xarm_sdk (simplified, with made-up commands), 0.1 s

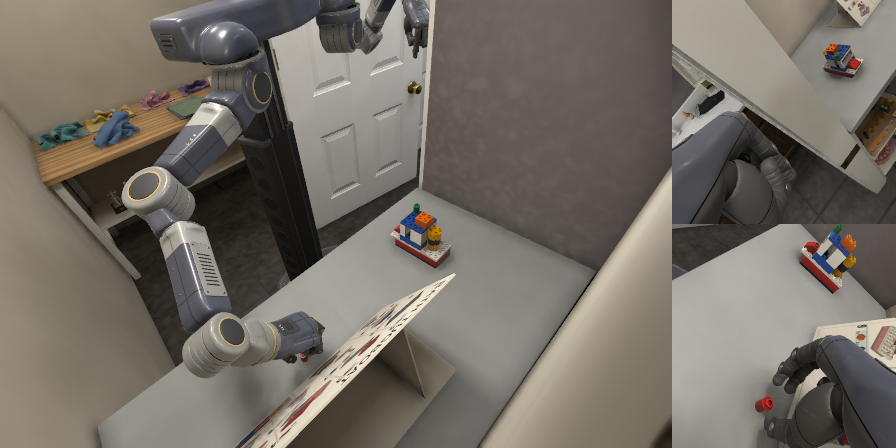R 369 -521 44, 0 -1 -100, 26 97 -1, 29, tips 15 25 124, 24 69 125, 6 69 125, -10 40 66, -21 39 60. L 282 300 349, 1 0 -100, -77 64 0, 0, tips 21 -44 80, 17 -48 125, 6 -43 75, -10 -41 66, -23 -38 59. Base. Camera 649 -700 651, -45 58 -67, 85 51 -13
right.set_servo_cartesian([369.2, -520.8, 44.3, -179.4, 0.1, 165.2])
right.set_gripper_position(257)
right.move_thumb(14.9, 24.7, 124.1)
right.move_index(24.0, 68.8, 125.3)
right.move_middle(6.1, 68.7, 125.0)
right.move_ring(-9.8, 40.4, 66.2)
right.move_little(-21.4, 39.0, 59.6)
left.set_servo_cartesian([281.7, 300.0, 349.2, -179.8, 0.3, -129.9])
left.set_gripper_position(0)
left.move_thumb(21.0, -43.9, 80.3)
left.move_index(17.1, -48.3, 124.7)
left.move_middle(6.1, -43.5, 74.7)
left.move_ring(-10.4, -40.6, 65.8)
left.move_little(-22.6, -38.4, 59.4)
base.move(0.0, 0.0, 0.0)

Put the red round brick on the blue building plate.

right.set_servo_cartesian([369.3, -521.0, 41.9, -179.5, 0.1, 165.3])
right.set_gripper_position(254)
right.move_thumb(15.0, 24.6, 124.1)
right.move_middle(6.0, 68.8, 124.9)
right.move_ring(-9.8, 40.3, 66.0)
right.move_little(-20.8, 39.2, 59.0)
left.set_servo_cartesian([282.0, 299.8, 349.1, -179.8, 0.2, -129.9])
left.move_thumb(21.8, -44.7, 80.7)
left.move_index(16.9, -48.3, 125.0)
left.move_middle(6.0, -43.2, 74.8)
left.move_ring(-10.4, -40.4, 66.1)
left.move_little(-22.5, -38.4, 59.3)
base.move(0.1, 0.1, 0.0)
